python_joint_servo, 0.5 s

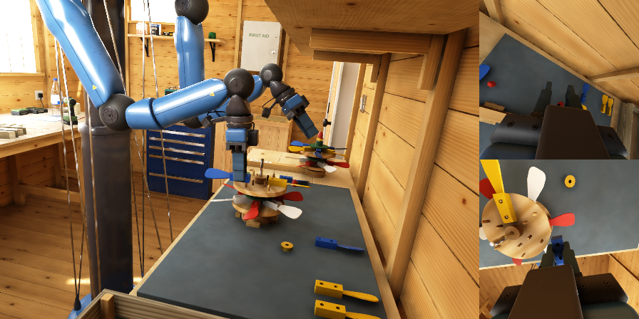R joints -34 22 92 0 -109 2, 494 61 173, 8 5 -100, 53 -85 0, 19. L joints 20 -2 129 0 -84 30, 505 371 255, 64 23 -73, 64 -68 34, 30. Torso joints 836. Base. Camera 1003 -512 432, -64 72 -27, 73 68 8
right.servo_j([-0.590, 0.392, 1.603, -0.002, -1.903, 0.031])
right.gripper.move(0.019)
left.servo_j([0.350, -0.033, 2.253, 0.001, -1.473, 0.531])
left.gripper.move(0.030)
torso.move(0.836)
base.move(0.000, 0.000, 0.000)

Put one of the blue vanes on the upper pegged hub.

right.servo_j([-0.772, 0.410, 1.599, -0.022, -1.909, 0.240])
right.gripper.move(0.000)
left.servo_j([0.348, -0.032, 2.252, -0.001, -1.474, 0.532])
